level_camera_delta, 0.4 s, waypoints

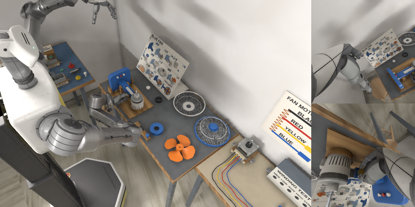R -183 1084 951, 82 1 57, -21 93 29, 15, tips 16 34 134, 25 66 135, 6 65 134, -11 63 132. L -282 644 1141, 0 100 0, -83 0 -56, 104, tips 9 10 133, 25 -112 135, 7 -113 135, -11 -113 131. Base. Camera 1959, 1 77 63, 100 -1 0

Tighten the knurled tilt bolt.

R502500500587500561485t501513496i499493498m500499500r500500500 L500500501500500500500 B500500500
